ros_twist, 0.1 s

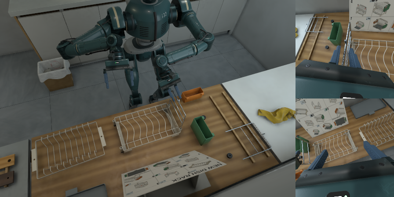R 462 -302 305, 70 -12 -70, -17 -98 0, 110. L 570 -30 219, 70 23 -67, 0 -94 -33, 26. Base. Camera 1031 -378 1000, -53 21 -82, 33 94 3

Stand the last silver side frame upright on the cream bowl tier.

right_twist: {linear: {x: 0.000, y: 0.000, z: 0.000}, angular: {x: 0.00, y: 0.00, z: 0.00}}
right_gripper: {position: 0.110}
left_twist: {linear: {x: -0.035, y: -0.011, z: 0.025}, angular: {x: 0.00, y: 0.00, z: 0.00}}
left_gripper: {position: 0.026}
cmd_vel: {linear: {x: 0.000, y: 0.000}, angular: {z: 0.00}}
